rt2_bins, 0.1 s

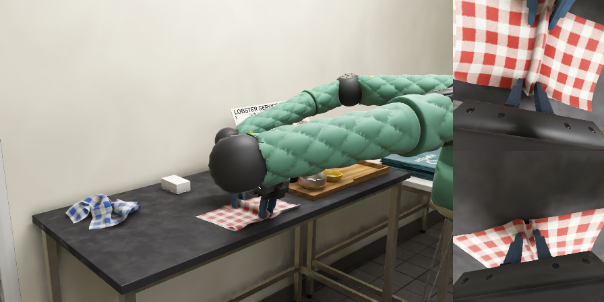R 692 358 16, -24 0 -97, 1 -100 0, 25. L 570 353 15, 24 0 -97, 1 -100 0, 24. Base. Camera -408 1362 583, 73 -63 -25, -66 -75 -1

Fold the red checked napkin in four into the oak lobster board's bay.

0 127 128 128 128 128 128 221 127 128 128 128 127 128 221 128 128 128
